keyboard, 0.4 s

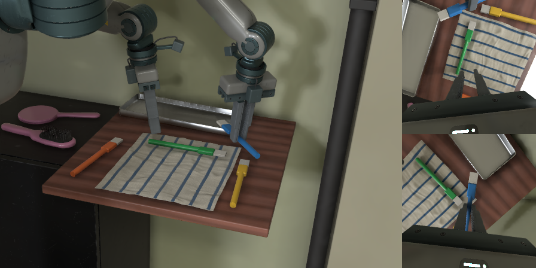R 123 583 1197, -6 99 15, 92 0 40, 13. L -86 562 1191, 16 99 3, 20 0 -98, 30. Base. Camera 641, 2 44 90, 100 -5 0

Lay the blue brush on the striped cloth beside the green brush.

R> a72 s6 q29 x3 L> a67 r2 s20 q30
